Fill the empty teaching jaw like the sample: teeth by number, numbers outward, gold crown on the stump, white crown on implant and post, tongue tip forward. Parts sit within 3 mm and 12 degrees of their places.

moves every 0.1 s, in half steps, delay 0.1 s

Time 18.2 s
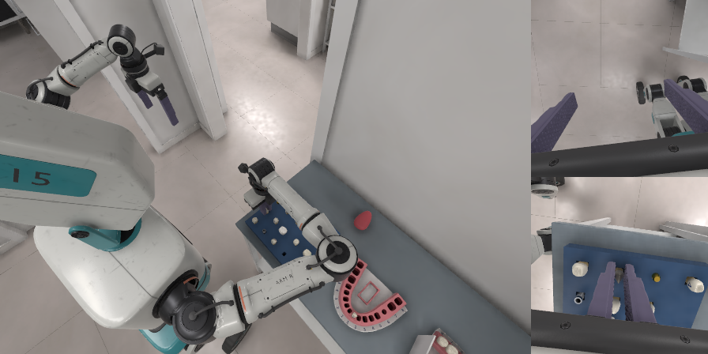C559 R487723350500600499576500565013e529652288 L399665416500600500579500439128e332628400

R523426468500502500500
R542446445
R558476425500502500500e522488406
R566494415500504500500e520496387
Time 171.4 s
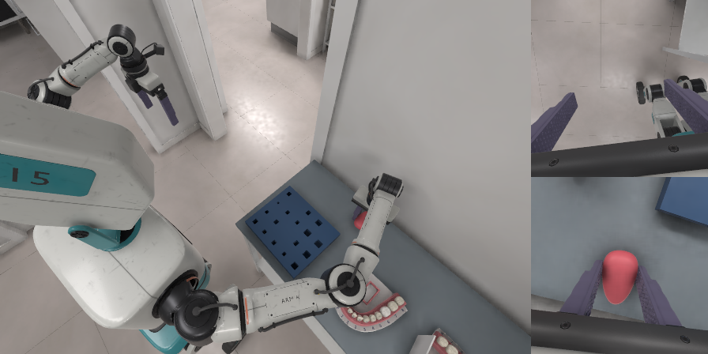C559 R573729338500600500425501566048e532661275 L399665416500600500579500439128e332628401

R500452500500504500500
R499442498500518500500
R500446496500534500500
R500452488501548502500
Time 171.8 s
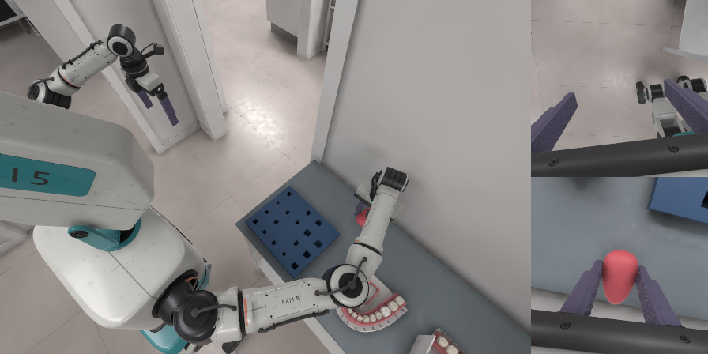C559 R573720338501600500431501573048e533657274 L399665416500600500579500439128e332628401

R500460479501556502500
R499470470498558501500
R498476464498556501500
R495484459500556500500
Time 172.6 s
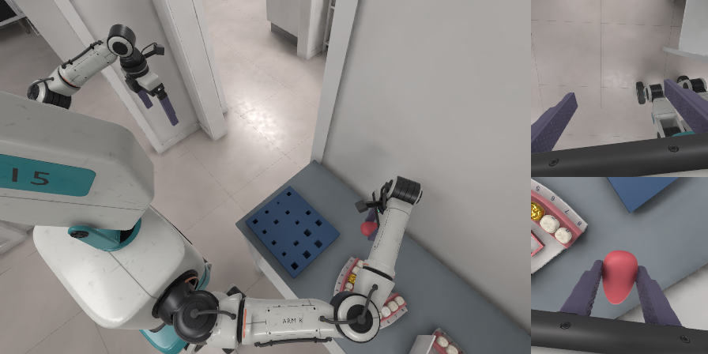C559 R572710323500600500511500599048e535654260 L399665416500600500579500439128e332628401

R496500456500556500500
R497500455500556500500
R496500454499558503500
R495500455499558503500
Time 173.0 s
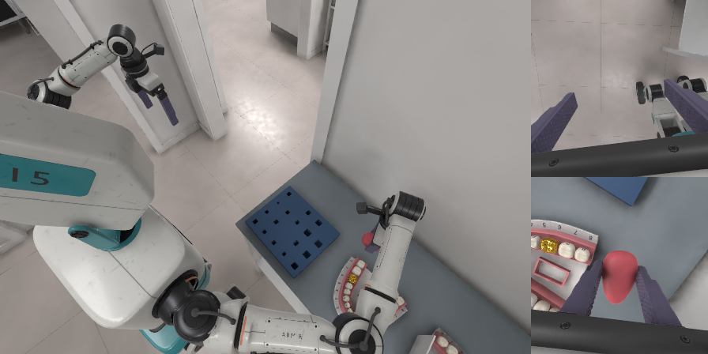C559 R571710313500600500552500585048e534655250 L399665416500600500579500439128e332628401

R496500456500558500500
R497498455500558500500
R497498455498556501500
R497500455498556501500
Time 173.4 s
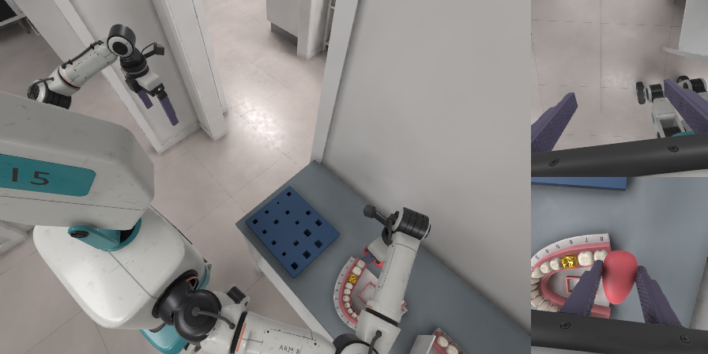C559 R570710303500600500584500554048e532655240 L399665416500600500579500439128e332628401

R497500455500558500500
R495500455500558500500
R496502456498556501500
R498504460498556501500
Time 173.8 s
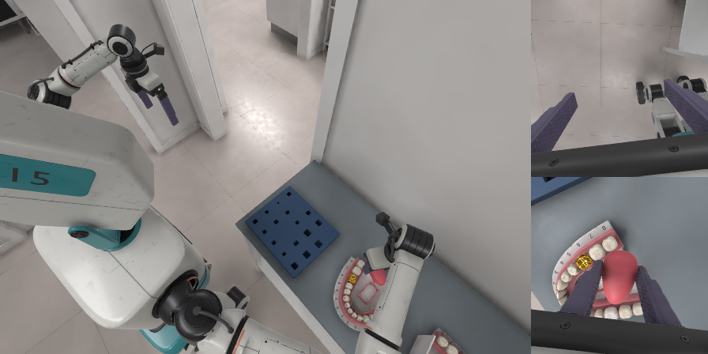C559 R569710293500600500599500513048e530654231 L399665416500600500579500439128e332628401

R497504463500558500500
R497504467500558500500
R497504471500558500500
R499506475500558500500
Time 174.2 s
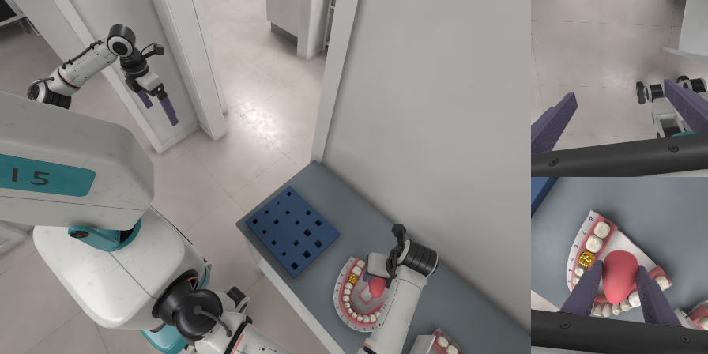C559 R569711285500600500595500469048e527653224 L399665416500600500579500439128e332628401

R500506479500556500500
R499508487500556500500
R498508492500554500500
R498506497500534500500
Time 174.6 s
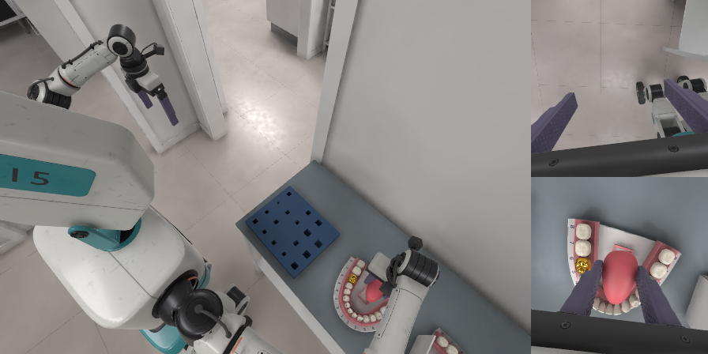C559 R569713281500600501573500432048e525652220 L399665416500600500579500439128e332628401

hold
hold
hold
R502516499
R504532500498498501500
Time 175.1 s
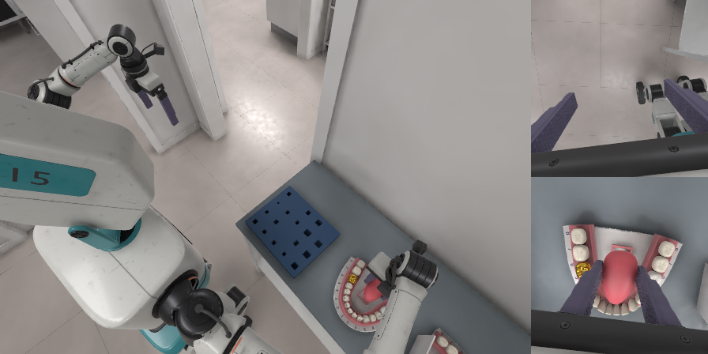C559 R568714281500600501566500425048e524652220 L399665416500600500579500439128e332628401

R504538500
R502536499
R497532499
R498528501
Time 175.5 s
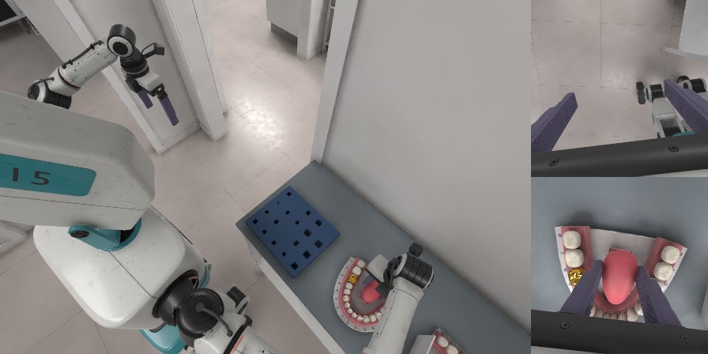C559 R569721281499600500566500425048e525653221 L399665416500600500579500439128e332628401

R500522500
R500514500
hold
R500502500
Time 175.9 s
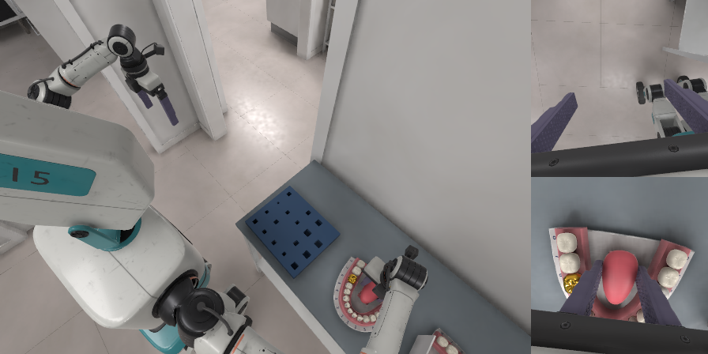C559 R569726281500600500566500425048e525654221 L399665416500600500579500439128e332628401

hold
hold
R500500500500500500511
hold
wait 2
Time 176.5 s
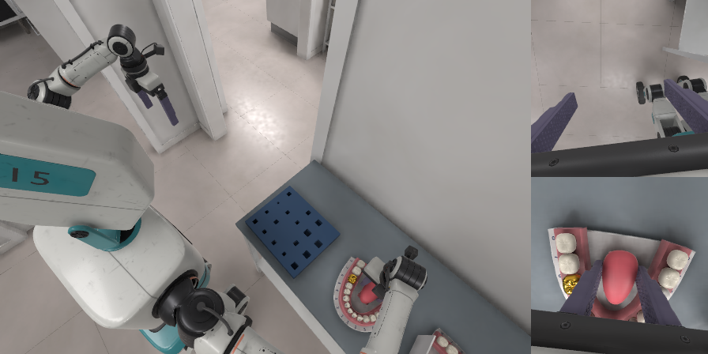C559 R569727281499600500566500425057e525654221 L399665416500600500579500439128e332628401

R500496500
R500480500
R500460500500500500518
R500438500
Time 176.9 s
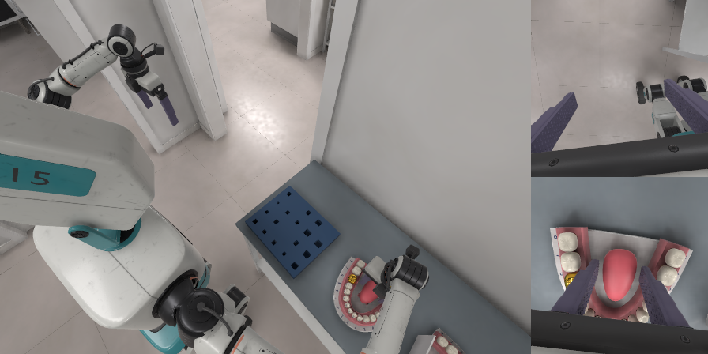C559 R569723281500600500566500425070e525654220 L399665416500600500579500439128e332628401

R500422500500500500530
R498412497
R495410496500500500529
R491418492
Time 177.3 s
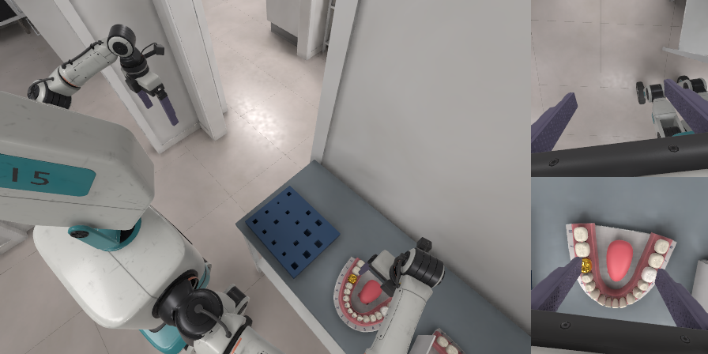C559 R569706280500600500566500425118e525652221 L399665416500600500579500439128e332628401

R483434487
R477462481
R476488479
R485498486
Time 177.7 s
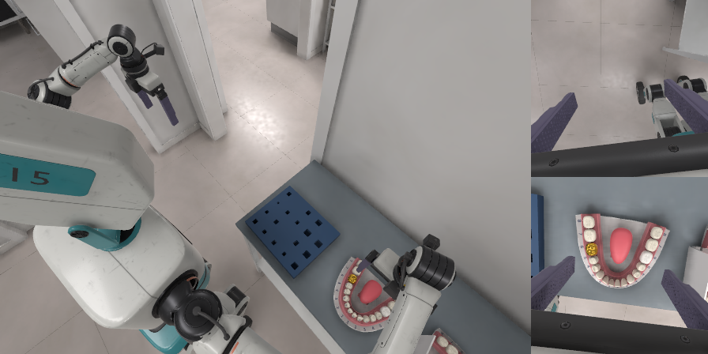C559 R565694277500600500566500425128e524650219 L399665416500600500579500439128e332628401

hold
hold
hold
hold
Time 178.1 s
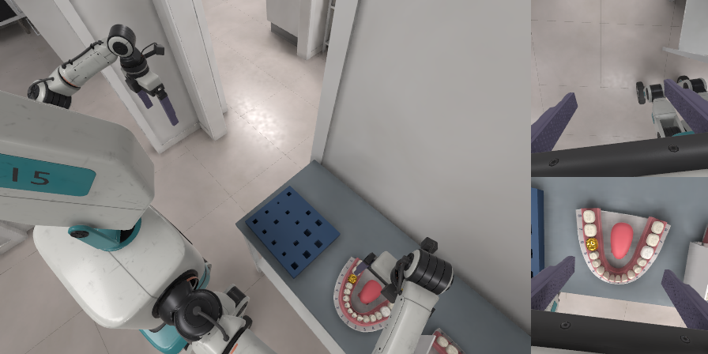C559 R563694276500600500566500425128e523650217 L399665416500600500579500439128e332628401

hold
hold
hold
hold
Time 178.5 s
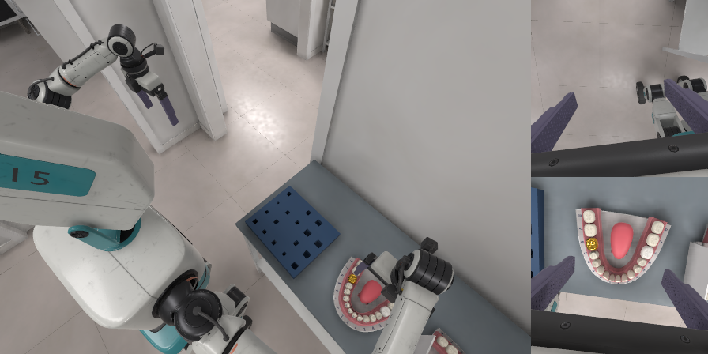C559 R563694276500600500566500425128e523650217 L399665416500600500579500439128e332628401

hold
hold
hold
hold
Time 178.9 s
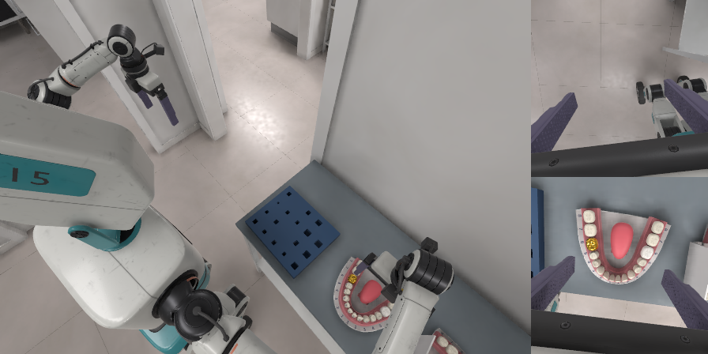C559 R563694276500600500566500425128e523650217 L399665416500600500579500439128e332628401

done
